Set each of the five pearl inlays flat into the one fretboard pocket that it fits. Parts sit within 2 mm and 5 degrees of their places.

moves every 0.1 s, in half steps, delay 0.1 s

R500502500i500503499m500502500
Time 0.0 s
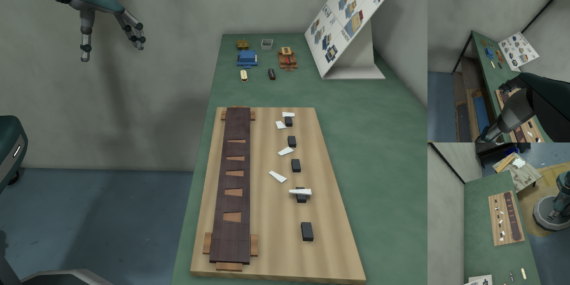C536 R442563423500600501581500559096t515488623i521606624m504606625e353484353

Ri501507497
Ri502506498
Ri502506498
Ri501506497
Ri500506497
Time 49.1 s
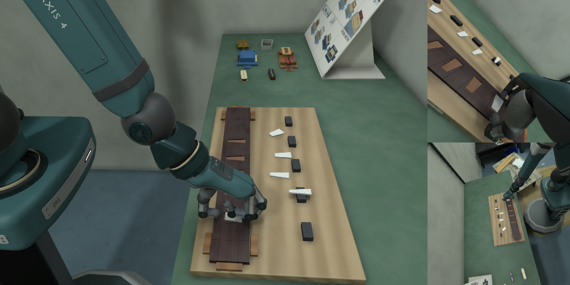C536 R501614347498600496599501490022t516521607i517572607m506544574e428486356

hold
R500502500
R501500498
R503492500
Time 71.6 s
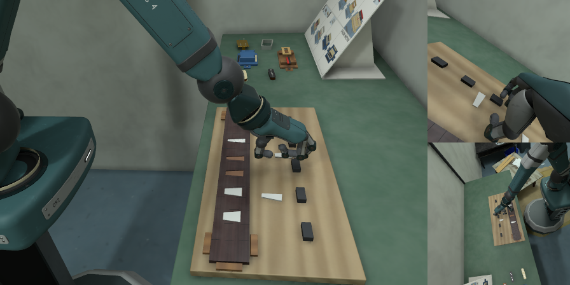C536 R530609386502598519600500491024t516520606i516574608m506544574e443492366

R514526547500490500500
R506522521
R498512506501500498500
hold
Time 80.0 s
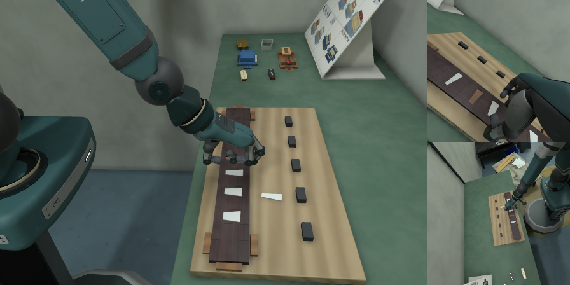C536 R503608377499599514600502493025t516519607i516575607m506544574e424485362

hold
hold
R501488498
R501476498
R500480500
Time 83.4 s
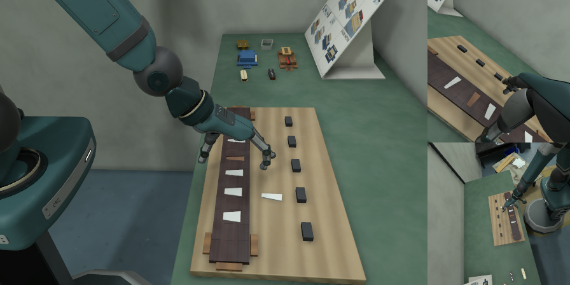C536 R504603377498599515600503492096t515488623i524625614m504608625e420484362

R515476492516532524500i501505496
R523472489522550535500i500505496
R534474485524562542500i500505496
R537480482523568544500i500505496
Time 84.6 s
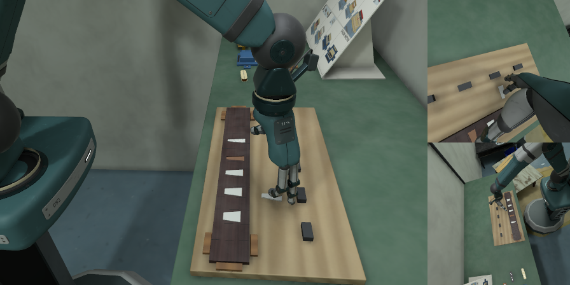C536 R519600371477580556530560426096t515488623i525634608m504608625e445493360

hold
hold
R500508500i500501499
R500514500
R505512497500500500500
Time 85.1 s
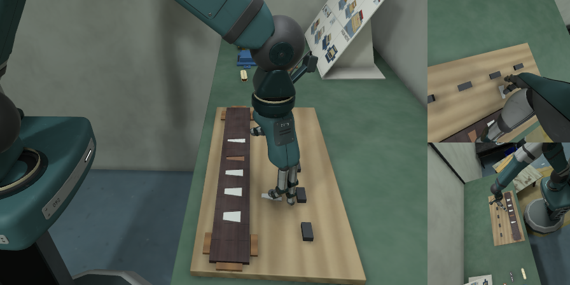C536 R519601371477580556530560426096t515488623i525632609m504608625e446494360

R512506489500502500500i500502498
R523504480500504500500m501503499
R528504471500506500500m501505499
R525504474500506500500m501507498
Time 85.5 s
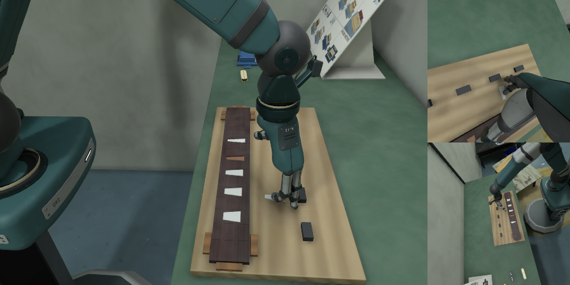C536 R522602368478580556529560426096t515488623i525632609m504606625e448495359

R519502482i500503497m500508498
R511500491500502500500m500509498
R504496495
R500494500m499505500
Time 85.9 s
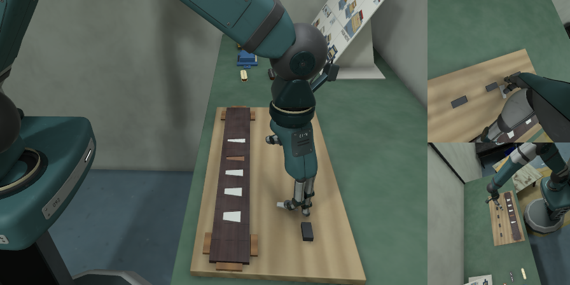C536 R526601365479580557527560425096t515488623i525631609m505611624e450496358

R499492502m499500501
Rm499495502
Rm500494501
hold
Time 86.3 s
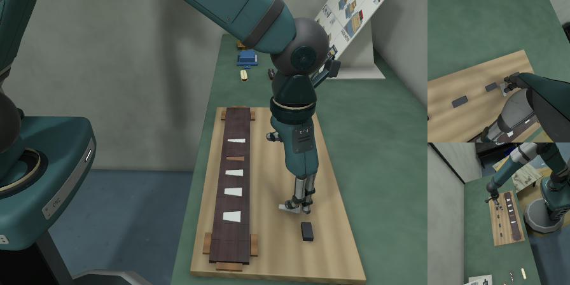C536 R526600365479580557527560425096t515488623i524631610m504611625e449496358

hold
R500490500
R500480500
R500474500
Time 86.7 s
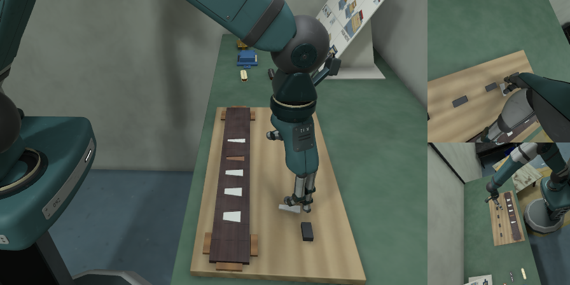C536 R526598365479580557527560425096t515488623i524631610m504609625e448495358

R500474500
R501484498
hold
hold
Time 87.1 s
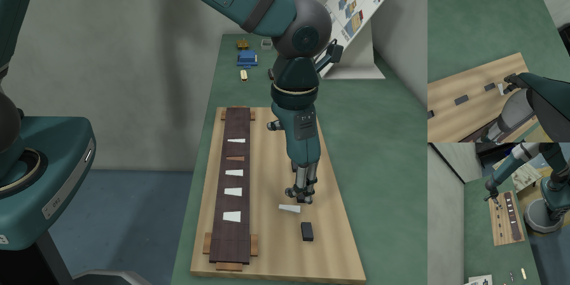C536 R526594365479580557527560425096t515488623i524631610m504609625e447494358

R500502500
hold
Ri499500500m500492500
Ri495491507m500466495
Ri492481511m501443474
Ri493478511m502449456
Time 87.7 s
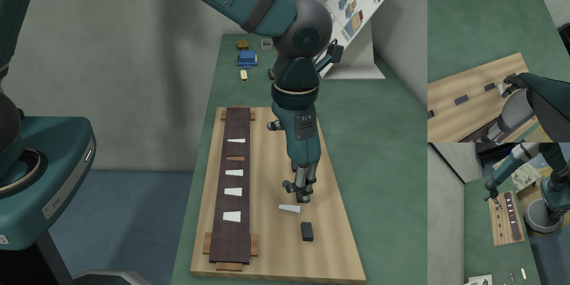C536 R526594365479580557527560425093t515488623i519620617m502571618e447494358

Rm504473461
Rm502492479
Rm500498493
Rm500499494
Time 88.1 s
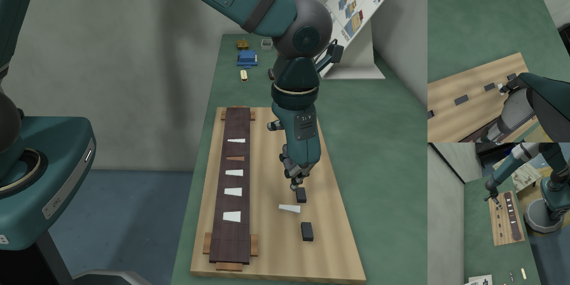C536 R526594365479580557527560425070t515488623i516602625m506544579e447494358

Rm500500496
hold
hold
R500502497500494494500t500515501i499489500
R501502493499486489500t500516500
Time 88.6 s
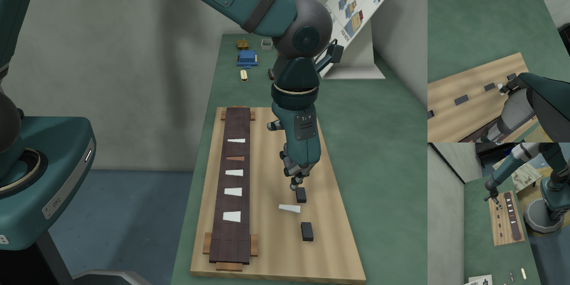C536 R526594365479580557527560425069t515489623i516602625m506544575e446494358

R502510486497468476500t500514497i500490498
R503524481492452467500t500510491i500490487
R503536476486440458500t500512484i501488483
R504540474479436455500t500510486i501490486
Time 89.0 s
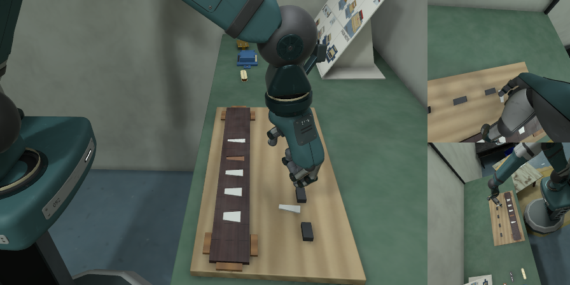C536 R527597362481585548556550434039t516509618i515583618m506544575e442492357

R502546473471436454500t499502498i500500501m500500499
R502548473467438455500t500507498i500495500m500500497
R503550476466446460500t500500499i500500499m500500499
R502550480468456467500t500506497i501493495m500500499
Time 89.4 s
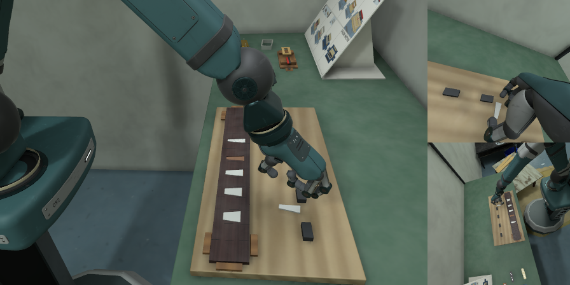C536 R528606356493597524591516461027t516518610i516576611m506544573e441491356

R498538487479474479500t501510497i502490495m500500497
R498524493489490491500t502516494i503485493
R500512497t500496499i499505500m500500502
R500506500500500500500m500500504
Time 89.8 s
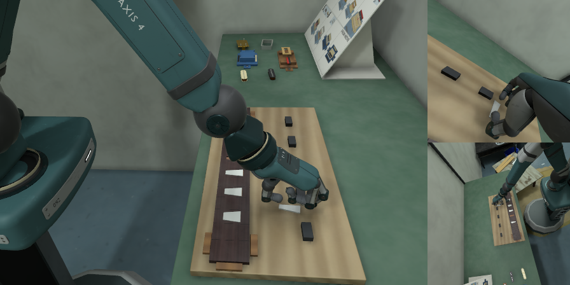C536 R528613353503599511597500476009t517530605i518564604m506544570e444493356

hold
hold
hold
hold
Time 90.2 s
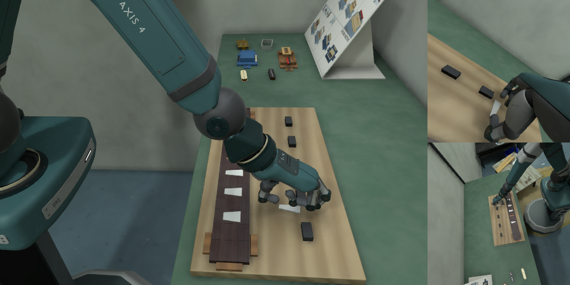C536 R528613353503599511597500476026t516518607i516576607m506544574e444493356

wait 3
R500508500
R500516500
R500518500
R500518500
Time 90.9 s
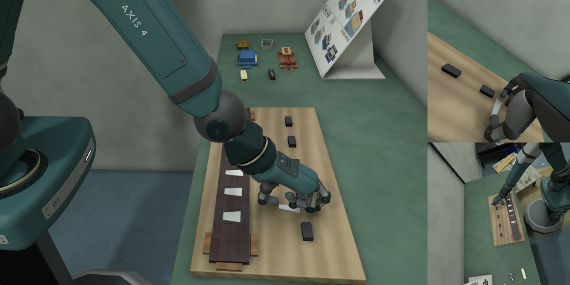C536 R528615353503599511597500476026t516518607i516576607m506544574e445493356

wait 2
Rt501500500
hold
Rt501505500i500495500
hold
Ri501495500
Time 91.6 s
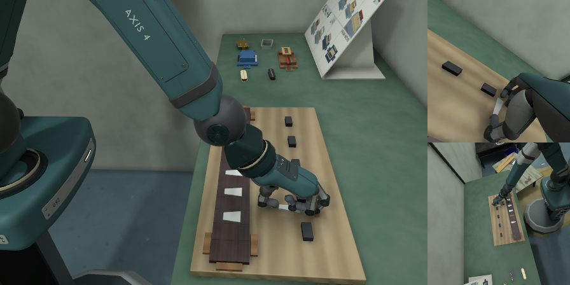C536 R528616353503599511597500476023t516520606i517573607m506544574e446494356

Ri500495500
Ri500496500
Rt500498500i500499500
Rt500501499i501498499m500500498
Rt500504499i501496498m500500497
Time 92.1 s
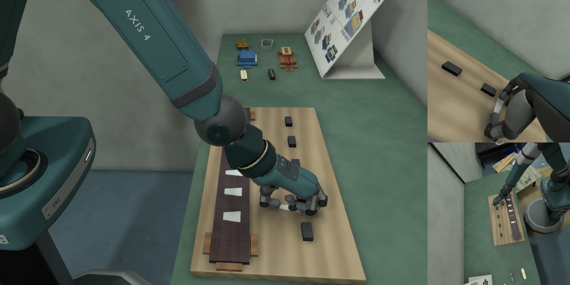C536 R529616353503599511597500476021t517521606i517569607m506544574e446494356

Rm500500497
Rt500505499i500494498m500500497
Rm500500497
Ri501493498m500500497
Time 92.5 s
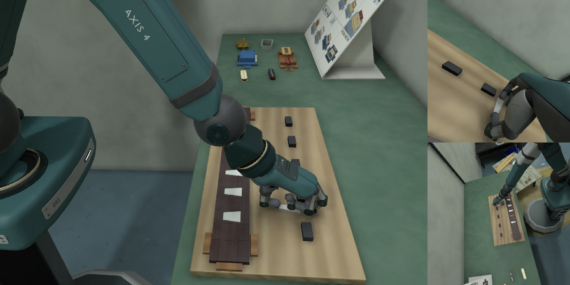C536 R528616353503599511597500476020t517522606i517570607m506544570e446494356

Rm500500497
R501504498
R501496498m500500497
R497484503500498500500
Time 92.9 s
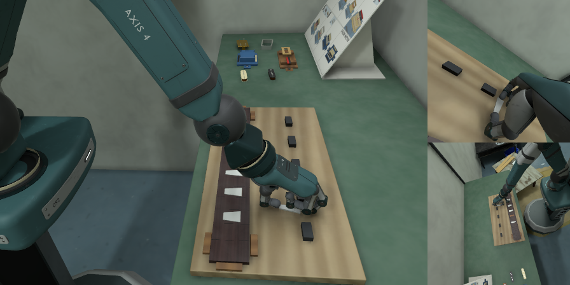C536 R528616353503599511597500476020t517522607i517570608m506544567e446494356

R483466522501498498500t500505498m500500497
R468456546504496498500
R453462568507494498500
R445476584510492498500m500501499
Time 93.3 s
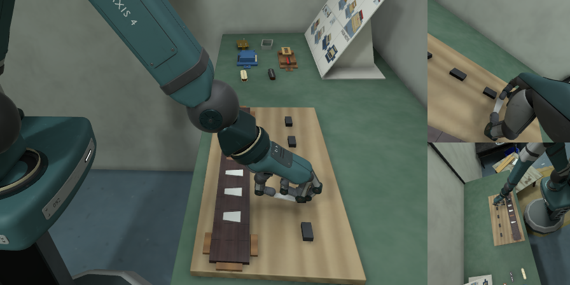C536 R524608359503599513597500478020t517522607i517570608m506544564e436489358

R440488593510492498500
R438498595511490499500
R442510590511490499500
R451520580510490501500
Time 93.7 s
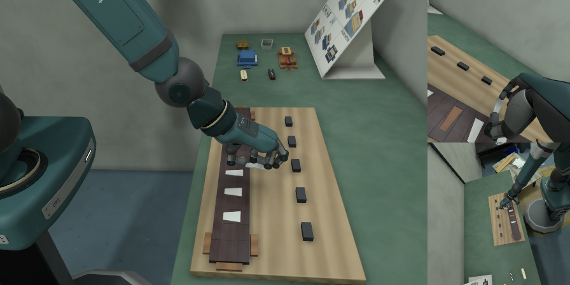C536 R511606377504598520599499484020t517522607i517570608m506545563e427486362

R468524555507494501500
R486522528
R496514510
hold
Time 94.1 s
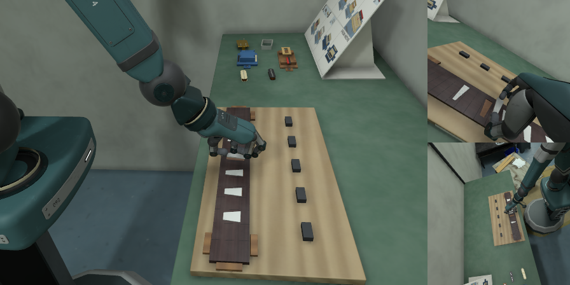C536 R506610385503597524599500487020t517522607i517570608m506545563e428486364

hold
hold
hold
hold
R502504507500498500500
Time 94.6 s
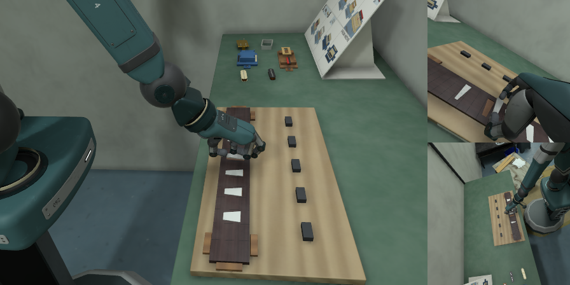C536 R506610386503597524599500487020t517522607i517570608m506545563e428486364

R504508511500496500500
R507512517498494499500
R507516517498494499500
R505518512
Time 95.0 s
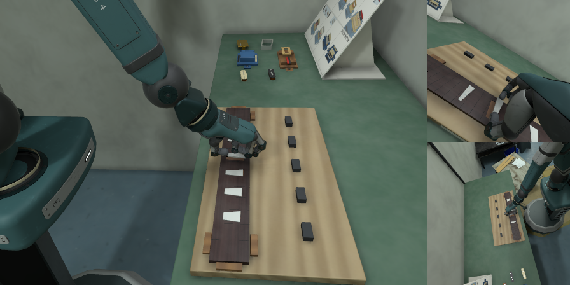C536 R507612388502597523600500491020t517522607i517570608m506545563e431487366

R502516507500498500500
R500510503
hold
hold
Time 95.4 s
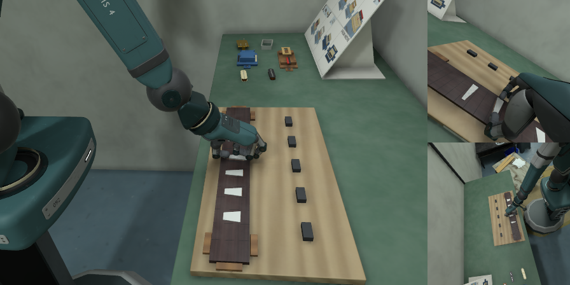C536 R507614389502597523600500492020t517522607i517570608m506545563e433488366

Rt500502499i501496499
Rt499500500i500499500
Rt500498500i500502500
Rt499495501i499505500
Rt500496500i499506500m500500501
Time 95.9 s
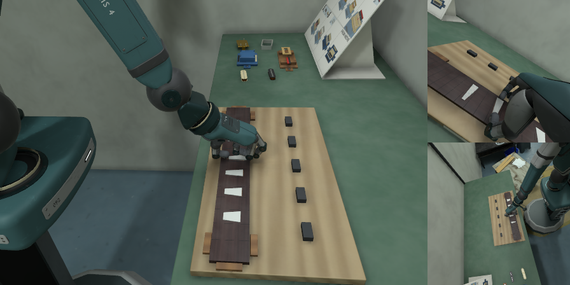C536 R507614389502597523600500492023t517520607i517572608m506545563e433488366

Rm500499505
Rm500500506
Rm500500506
Rt499500500m500500506
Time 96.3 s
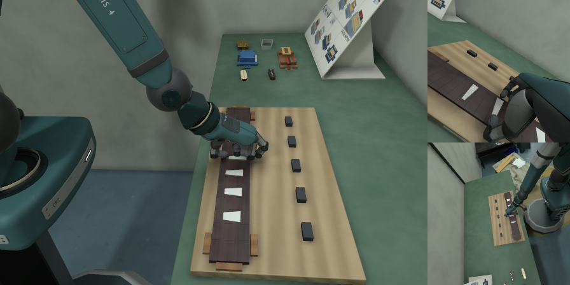C536 R507614389502597523600500492027t517518607i516576608m506544569e433488366

R497504500m500499505
R494504500499500502500
R492502501
R490502502500500503500
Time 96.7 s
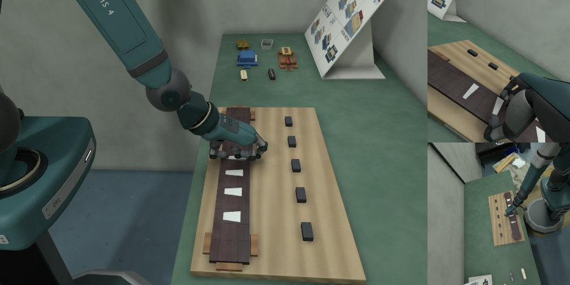C536 R506614389501597523600501492027t516518607i516576608m506543574e433488366

R490504502500500503500
R492504501
R492504501499498502500
Ri500499500
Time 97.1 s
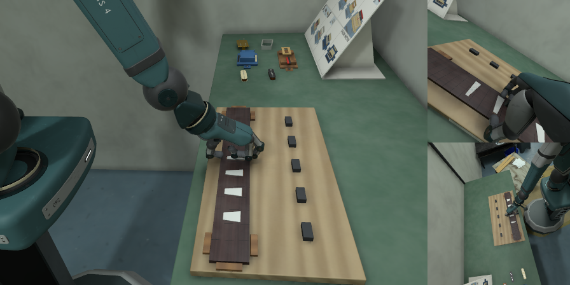C536 R504614390500597523600502492027t516518607i516576608m506543574e432488366

hold
R500502500
R500498500
R503490500
R503480500
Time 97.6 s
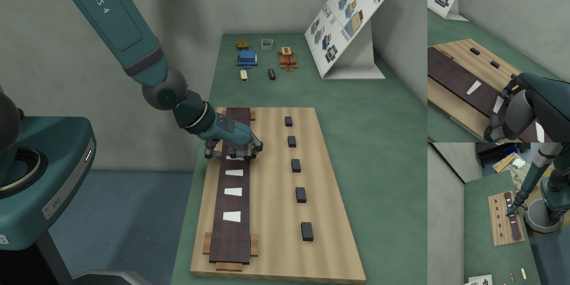C536 R504613390500597523600502493027t516518607i516576608m506543574e431487366

R503476500
R503478500
R503484500
Rm500500501
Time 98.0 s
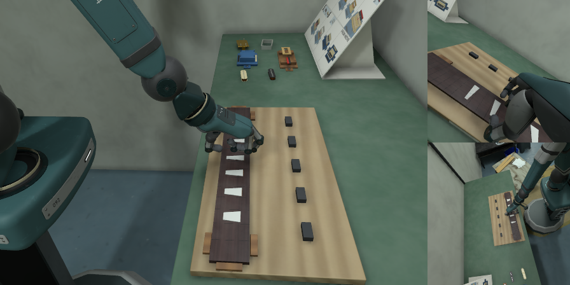C536 R505608390500597523600502493026t516518607i516575608m506543574e426486365

hold
hold
R500486500t500493507i499510511
R504468501500498497500t500487515i499521518
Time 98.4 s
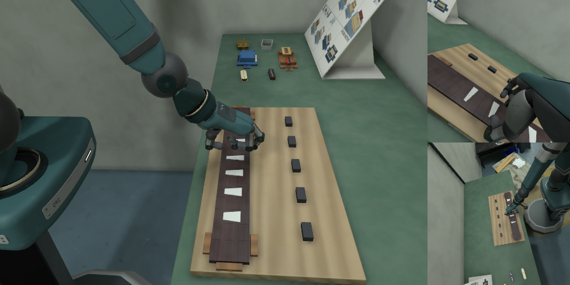C536 R505608390500597523600502493027t516518607i516576608m506543575e425485365

R513442503498494490500t500476515i500525513
R523426507495488482500t499478509
R533426511491484476500t500485501i501507499
R539436513489482470500t500493499i500503499
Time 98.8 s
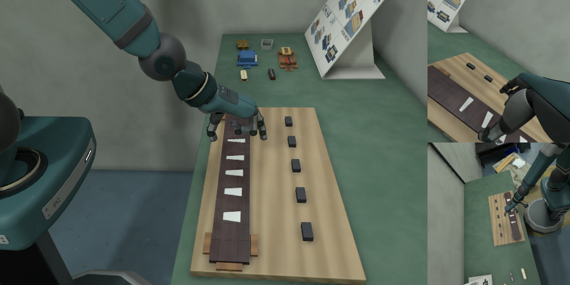C536 R508595390507598520600493498066t515492624i515603624m506543575e416483362

R543452514488480468500
R542460516486482467500
R542468516488482465500i500501500
R541474514486484467500
